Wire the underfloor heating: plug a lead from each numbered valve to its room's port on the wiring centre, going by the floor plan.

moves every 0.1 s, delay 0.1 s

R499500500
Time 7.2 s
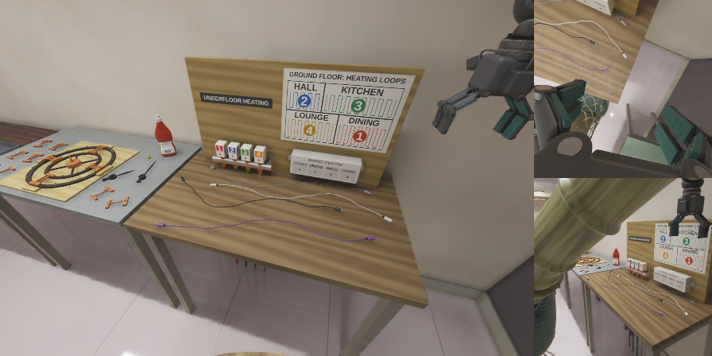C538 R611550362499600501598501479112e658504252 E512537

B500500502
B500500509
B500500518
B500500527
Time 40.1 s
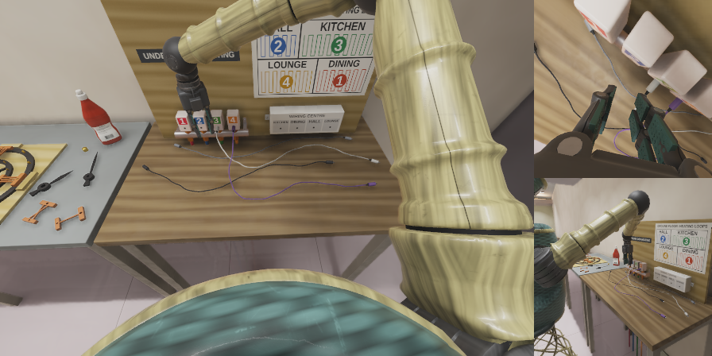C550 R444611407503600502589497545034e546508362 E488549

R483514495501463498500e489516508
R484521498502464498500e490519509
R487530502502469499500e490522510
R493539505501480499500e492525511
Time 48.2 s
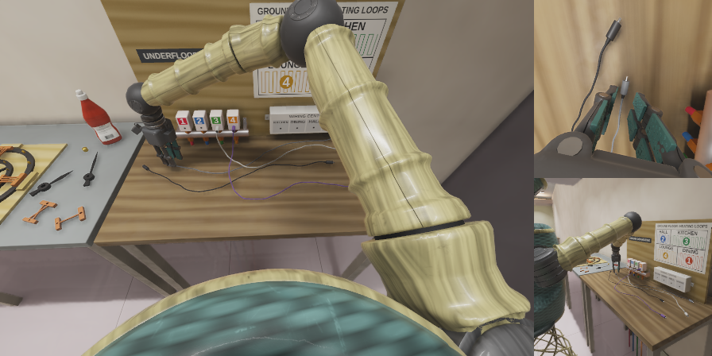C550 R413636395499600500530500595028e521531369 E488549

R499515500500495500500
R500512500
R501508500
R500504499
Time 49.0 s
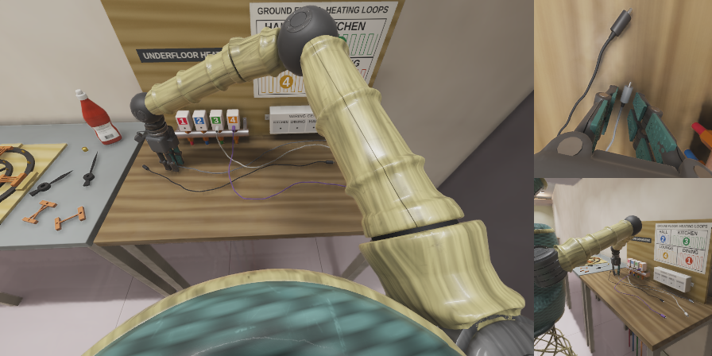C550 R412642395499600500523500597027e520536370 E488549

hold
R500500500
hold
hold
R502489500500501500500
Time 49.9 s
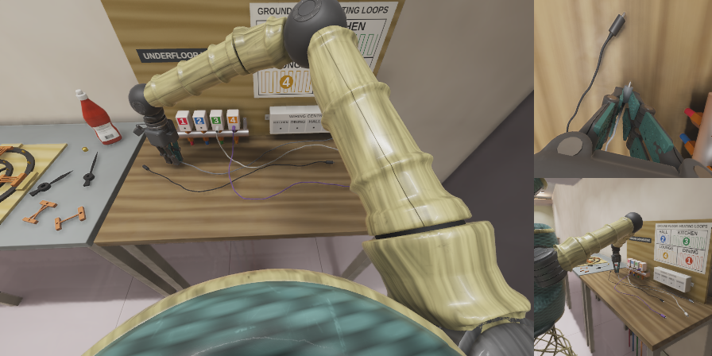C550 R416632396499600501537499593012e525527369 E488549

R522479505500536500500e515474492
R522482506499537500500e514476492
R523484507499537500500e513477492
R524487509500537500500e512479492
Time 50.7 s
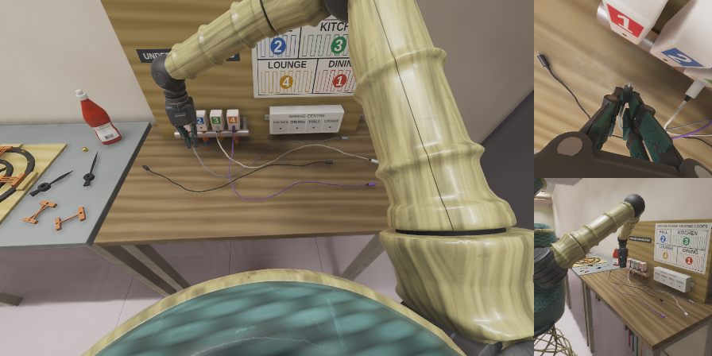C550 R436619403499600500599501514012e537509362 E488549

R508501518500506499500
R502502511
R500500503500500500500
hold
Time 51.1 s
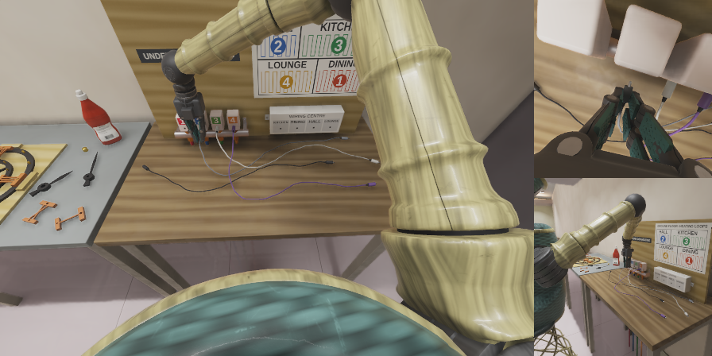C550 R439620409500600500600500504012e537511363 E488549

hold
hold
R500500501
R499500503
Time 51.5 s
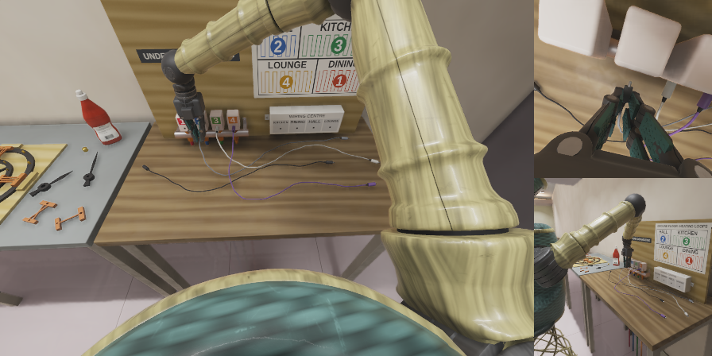C550 R439619409500600500600500504012e537511363 E488549

R498500505
R498500505
R498500504501501501500
R498499504
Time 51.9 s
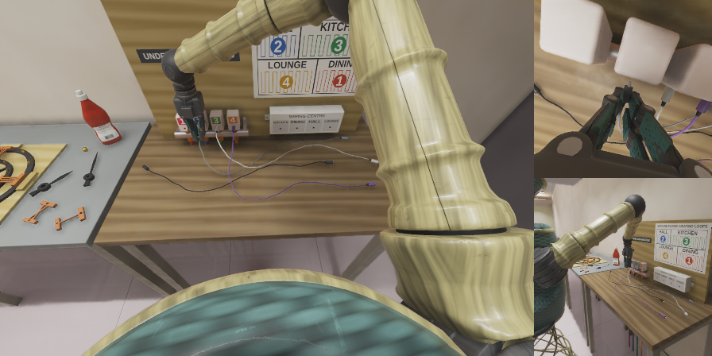C550 R438620411500600500600500504012e536511363 E488549

R499499505500500500500
R499500505
R500501505
R500500505
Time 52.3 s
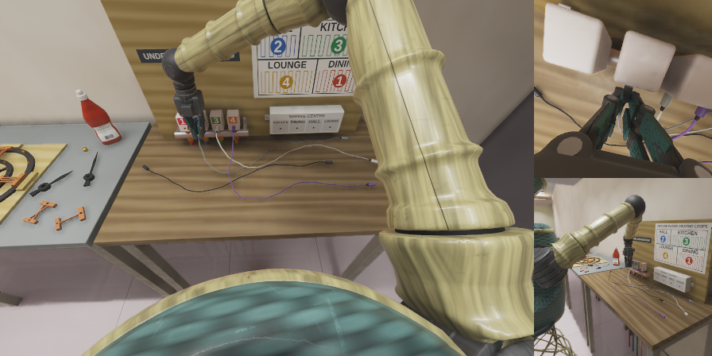C550 R437619413499600500600501504012e535512364 E488549

R500499505
R500500506
R500500507e501504502
R500500508e501505503
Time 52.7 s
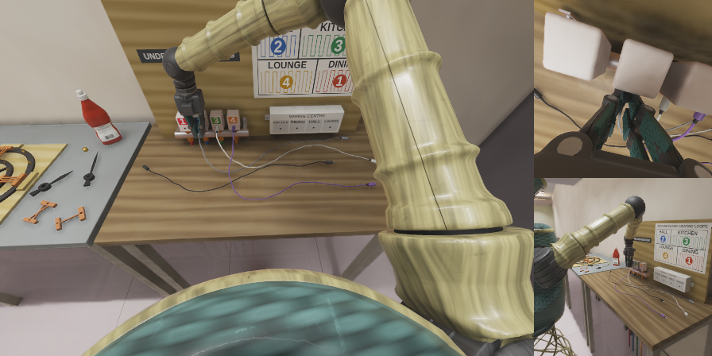C550 R437619415499600500600501504012e535514365 E488549

R500500508
hold
hold
R500500502
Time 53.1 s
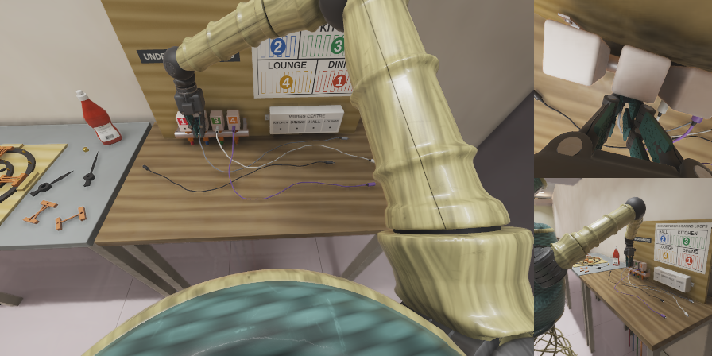C550 R437619416499600499600501504012e535515365 E488549

R500500498
hold
R501500498
hold
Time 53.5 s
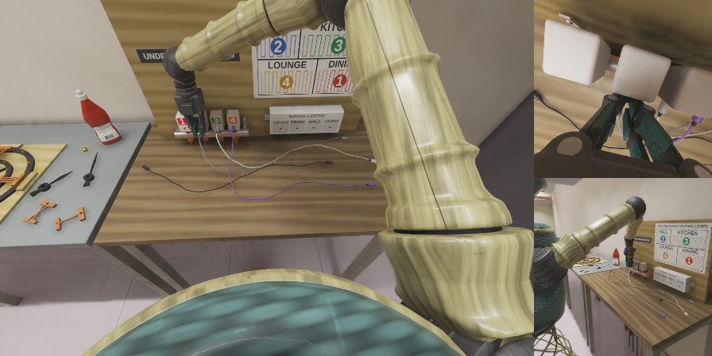C550 R437619415499600501600501504012e536514364 E488549

hold
R500499500500500500500
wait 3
R500500499500500500518
hold
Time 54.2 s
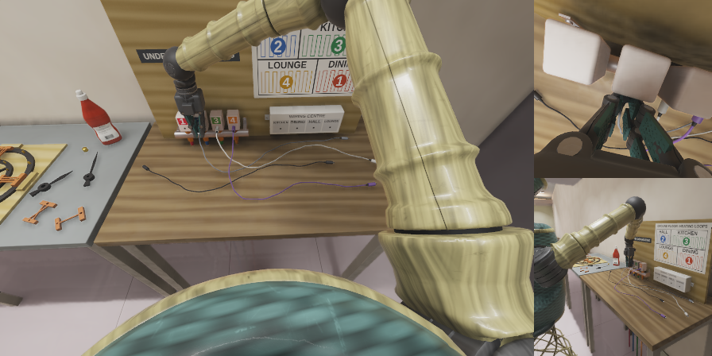C550 R437619415499600500600501504012e536514364 E488549

hold
hold
R499496497
R498487491
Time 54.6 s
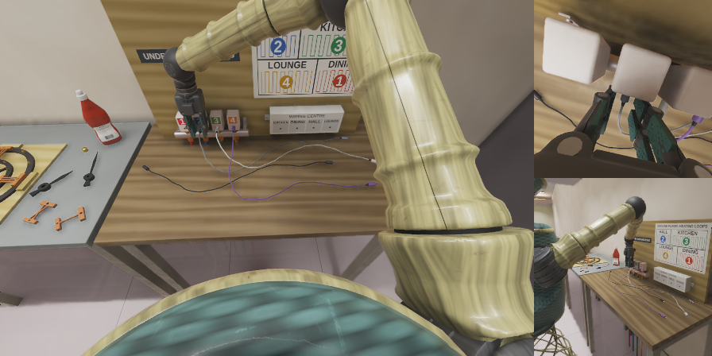C550 R437620415499600500600501504030e536514365 E488549

R493482483500496500500
R483486474500486500500
R471494471500477499520e487503499
R463503474499473499500
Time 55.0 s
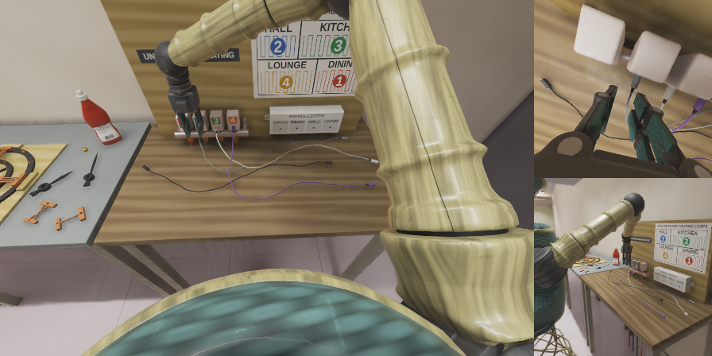C550 R434614408499600501599501514030e535509362 E488549

R459510477499472500500
R456514479500473500500e468520503
R454516479500474500500e464524503
R452520482500476500500e461526501
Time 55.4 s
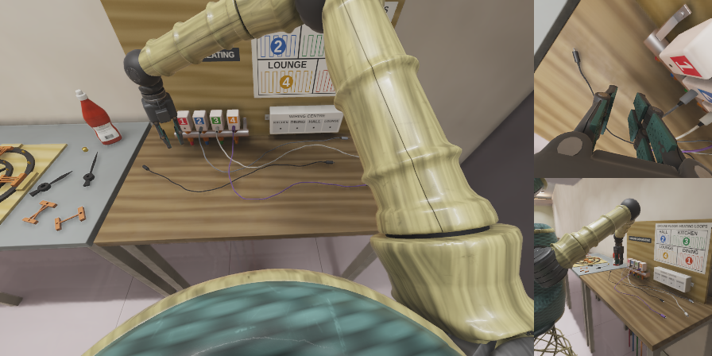C550 R414618397500600500583500556036e519519364 E488549

R453523485500479500500e460527498
R458525487500482500500e463529498
R467524490500487501500
R480522495500494501500
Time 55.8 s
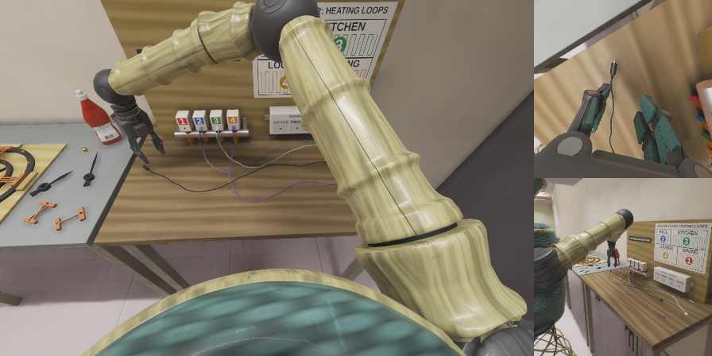C550 R397626391500600499564500576050e506528363 E488549

R490516498501498501500
R497508499
hold
hold
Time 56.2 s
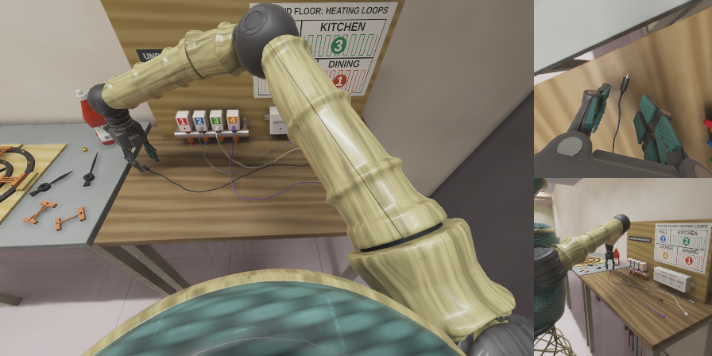C550 R391633389500600500560500580050e500533362 E488549

hold
R499503500500500500478
R498506501
R497510501
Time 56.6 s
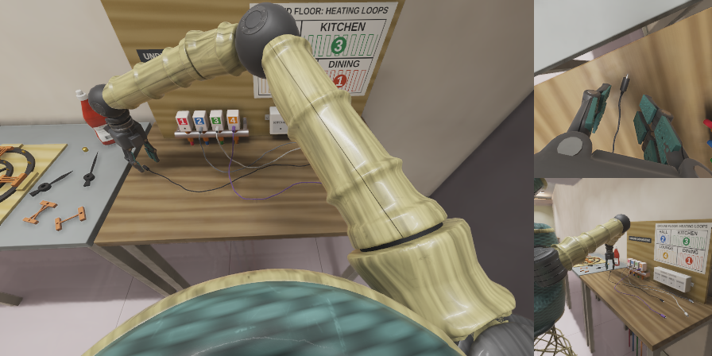C550 R391634390499600500560500580049e500533362 E488549

R497513500
R497515499
R498513500e498512503
R499510501e499510503
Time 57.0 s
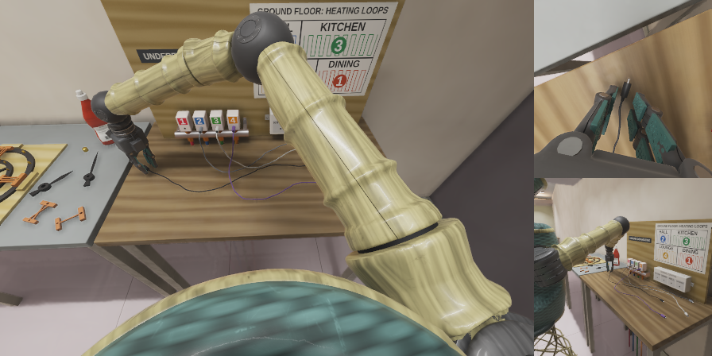C550 R390639390499600500560500580028e498537362 E488549

R500507501e499505501
R500503499e500501500
hold
hold
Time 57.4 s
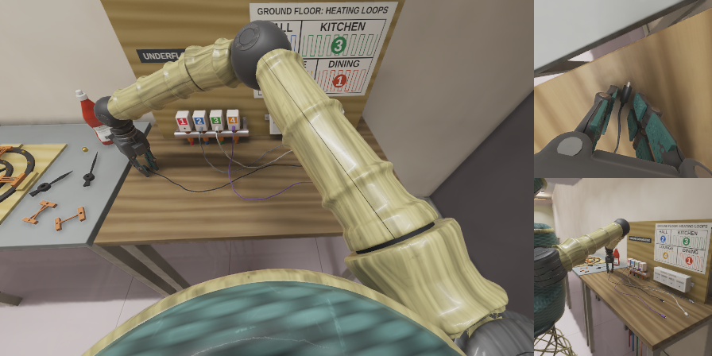C550 R389642390499600500560500580028e498539363 E488549

R500500500499500500472
R500500500
hold
hold
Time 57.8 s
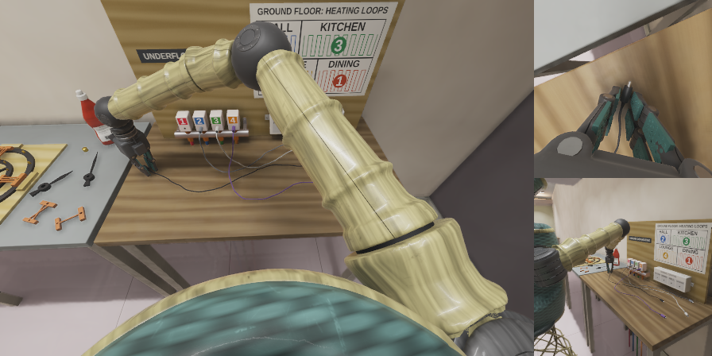C550 R389642390499600499560501580012e498540363 E488549

hold
hold
R502490500
R506479501500502500500
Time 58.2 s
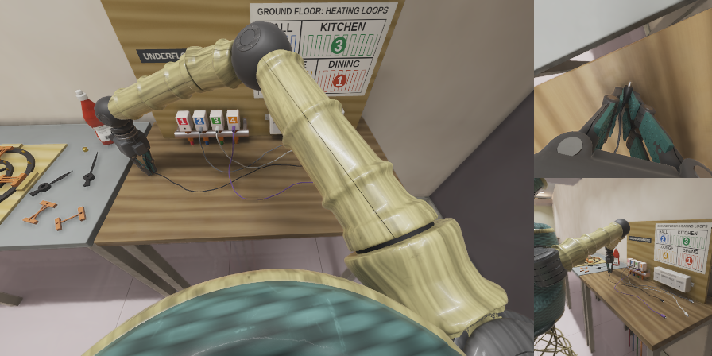C550 R390641390499600499560501580012e498539363 E488549

R514471503500508500500
R522470505500516500500
R528472509500522500500e526472500
R531476510500526500500e527474500
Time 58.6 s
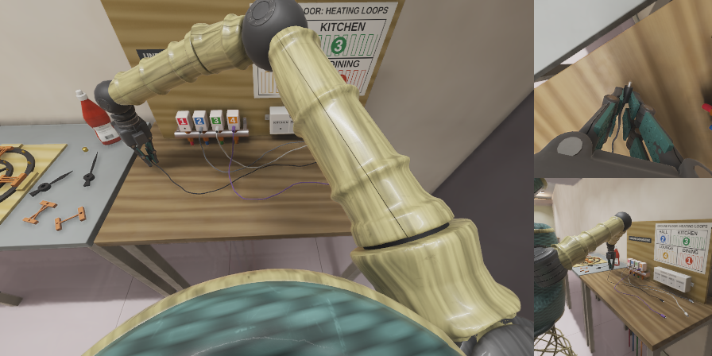C550 R398629392499600500575501566012e507527363 E488549

R532481511500528500500e525476499
R532483513500528499500e523477498
R533486515500527499500e522479498
R532488517500526500500e521482498
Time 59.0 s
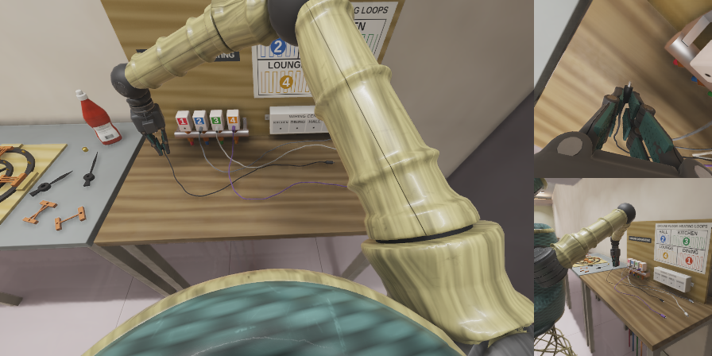C550 R410622397499600500594501534012e515519362 E488549

R528493518500522500500e518488499
R524495521500517499500e514495501
R515499520500509499500e508501502
R507501517500503500500
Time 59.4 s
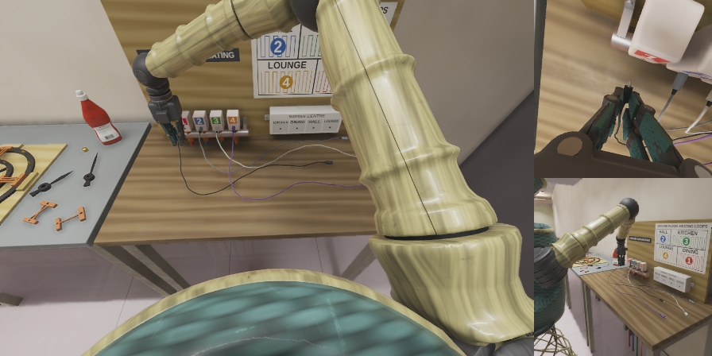C550 R422619406500600500600500505012e524514362 E488549

R502501509
hold
R500500500
hold
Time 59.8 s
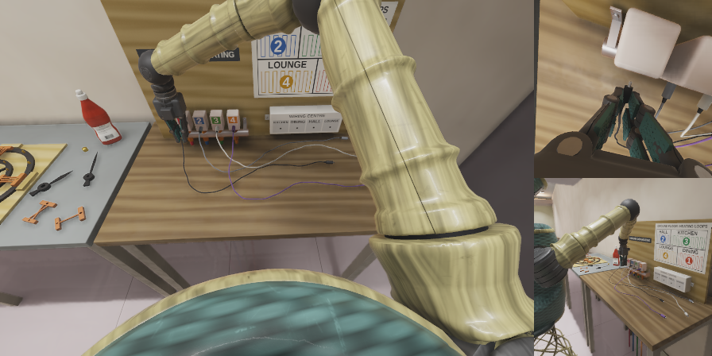C550 R423619409499600500600501504012e524515363 E488549

hold
R499500502
R498499503
R498500504
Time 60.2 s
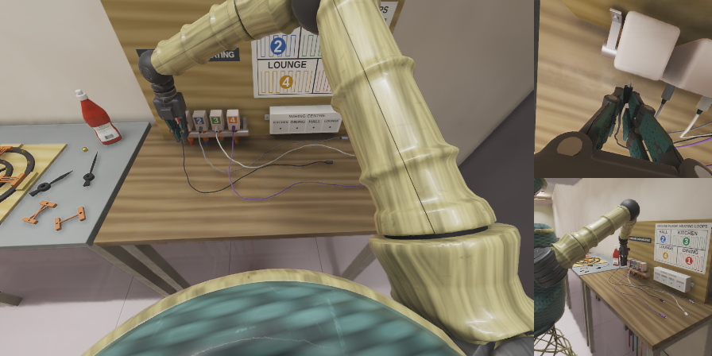C550 R423619409499600500600501504011e524515363 E488549

R498500505
R498500505
R499500505
R499500505
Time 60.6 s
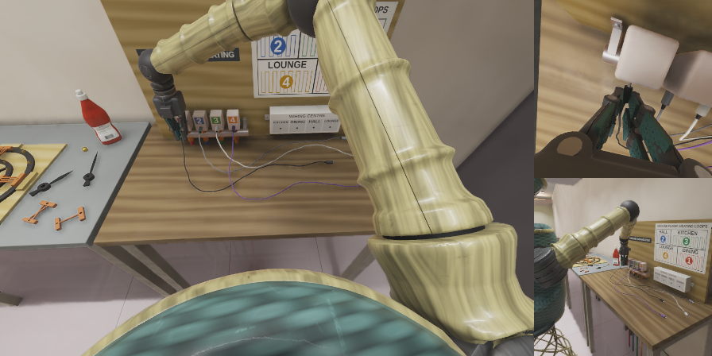C550 R422619411500600500600500504011e523516363 E488549

R499500505
R499500505
R500499505
R500499506
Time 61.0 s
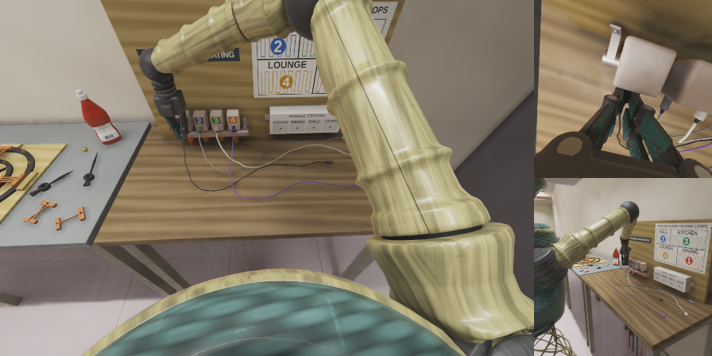C550 R422619413500600500600500504011e522518364 E488549

R499500507
R499500508
R499500509
hold
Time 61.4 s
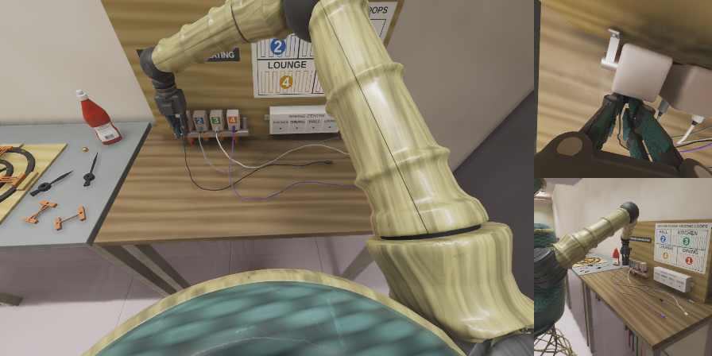C550 R422619415500600499600500504012e521518364 E488549

hold
R500500502
R500500498
hold
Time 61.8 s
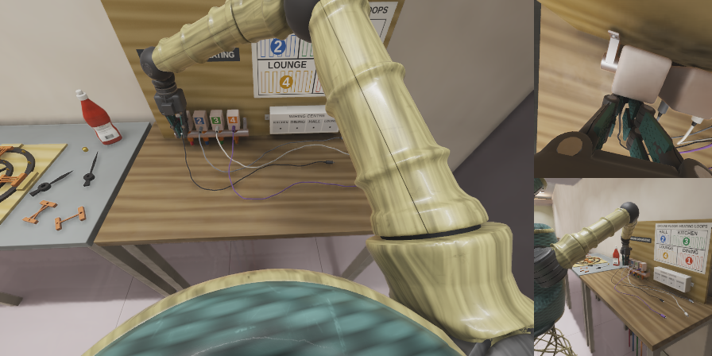C550 R422619415500600500600500504012e521518364 E488549

R500500498
hold
hold
R500500500
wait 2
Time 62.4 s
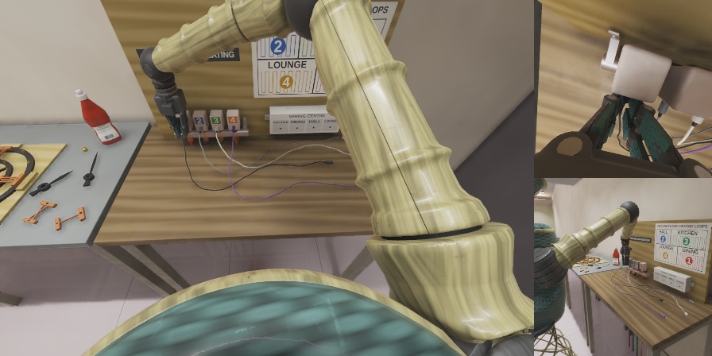C550 R422619415499600500600501504012e522518364 E488549

hold
R500500499500500500518
hold
hold
R500499500
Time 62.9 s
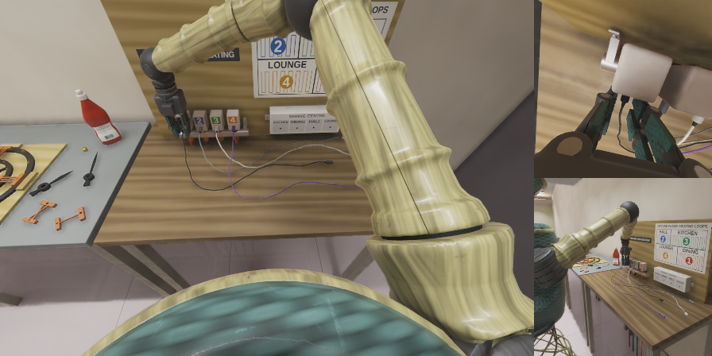C550 R422620414499600500600501504030e522517364 E488549

R500496498
R502487492
R510480484500502500500
R525478476500508500500e526471490
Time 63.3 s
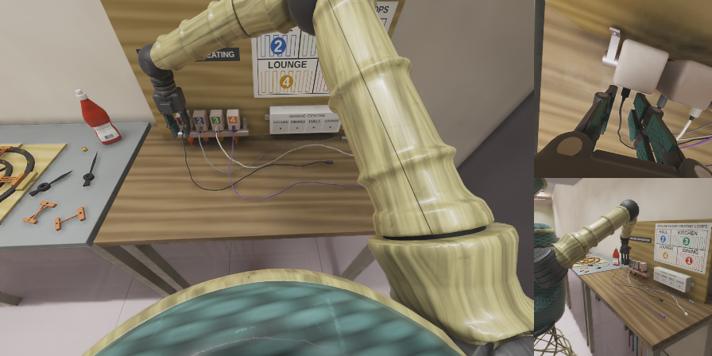C550 R424615411499600500600501503030e524513361 E488549

R538480474500514500520e536466488
R547485478499518500500e539466486
R551489482499521500500e539469485
R552493485499522499500e539472484
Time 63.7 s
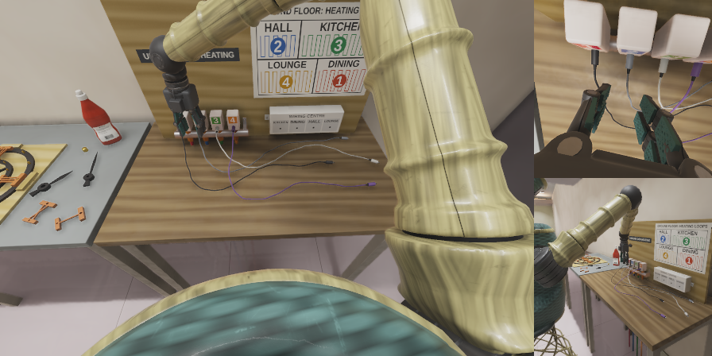C550 R442608401499600501598501478050e540498355 E488549

R554494488499522499500e538474483
R555495490499522500500e538477483
R555496491499522500500e538479482
R556497493499522499500e536481482
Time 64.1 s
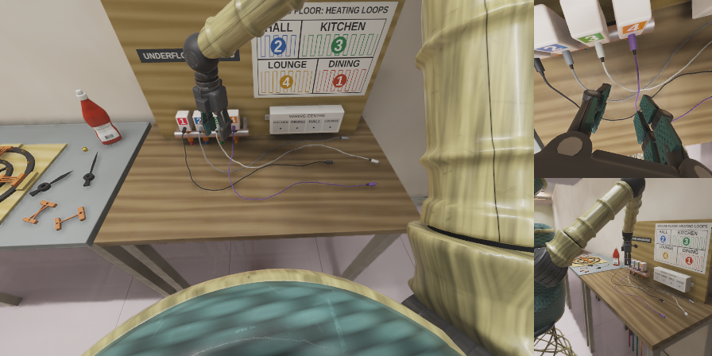C550 R465606396499600500585501448050e557487348 E488549

R556499494500521499500e535483481
R556500495500521499500e534485481
R557500496499520499500e534487481
R557500498499520499500e533488480
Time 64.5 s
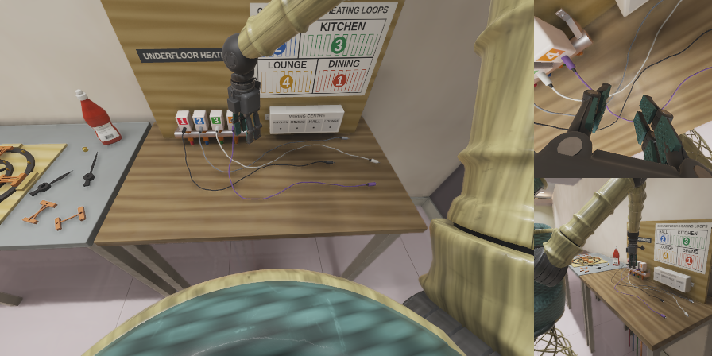C550 R486606394499600500568501426050e569482341 E488549

R557501498500520499500e532490480
R557502498500519499500e531492480
R557503499500519499500e530493481
R557505501500519499500e528495482
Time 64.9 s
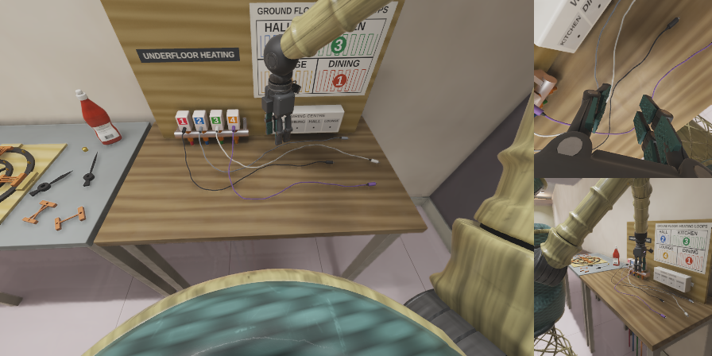C550 R511607393499600500544500410050e583478333 E488549

R557505502500519499500e527496482
R557506502500518499500e526498483
R558507503500518499500e525499484
R558509503500518499500e523500486
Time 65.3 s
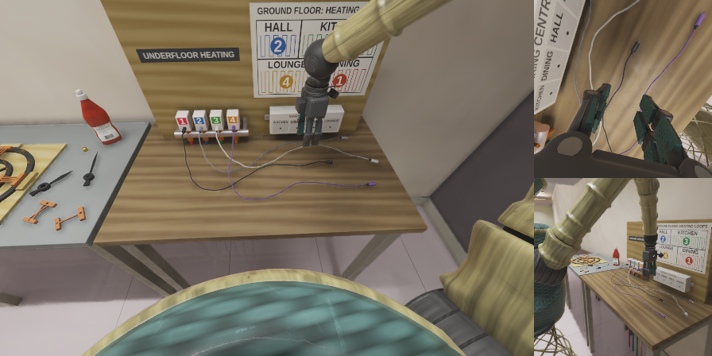C550 R539610394499600500513500401050e599476323 E488549

R557510504500518499500e522501488
R557511505500518499500e521503489
R557513505500517499500e519505491
R556515506500517499500e518507494
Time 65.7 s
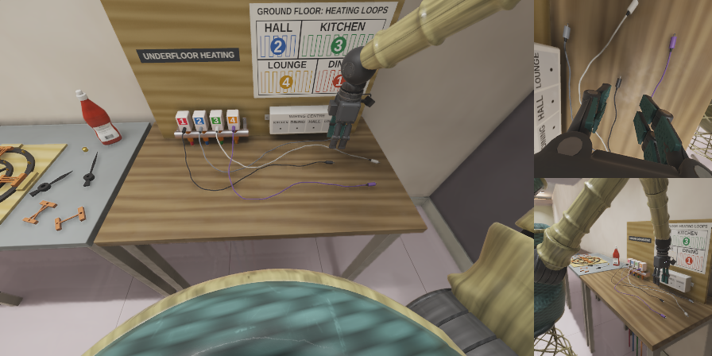C550 R564615396499600500487500401050e610478318 E488549

R556517507500516499500e517508497
R555520509500516499500e516511500
R552522509500514499500e514513504
R545525508500512499500e512514508
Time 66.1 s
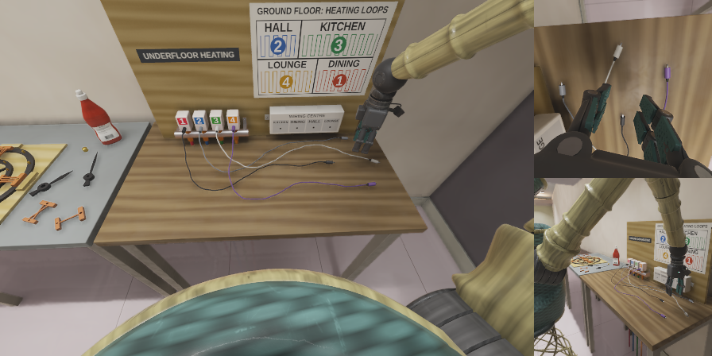C550 R585623399499600499466499406050e616482317 E488549

R534525507500508499500e508514510
R520522505500504499500e504512511
R509515503e501508508
R503507500
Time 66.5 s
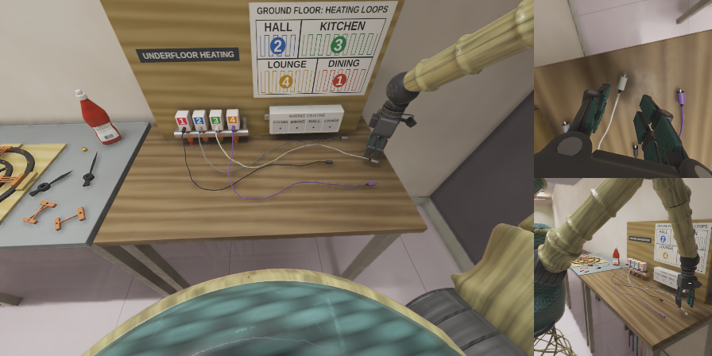C550 R598633401499600499456499410050e621489321 E488549

hold
hold
hold
hold
hold
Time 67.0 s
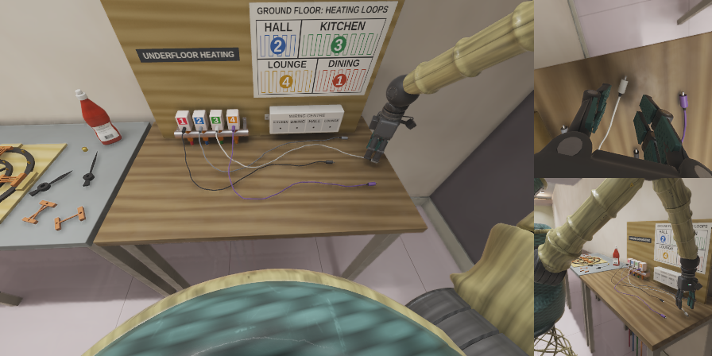C550 R598634401499600499457499410050e621489321 E488549

R498499500
hold
hold
hold
R500500500500500500479
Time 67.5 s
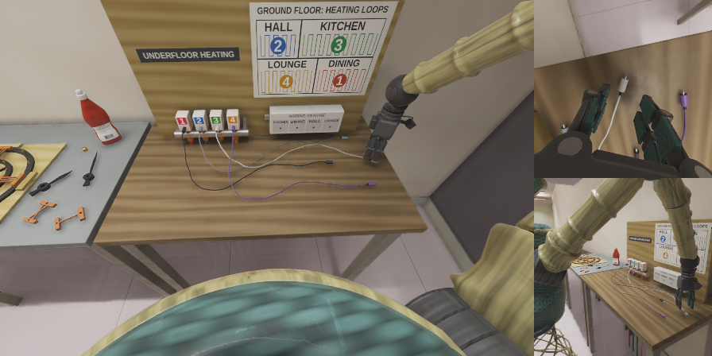C550 R598634401499600499457499410050e621489322 E488549

R500502500
R501505501
R501506501501500500500
R501505501
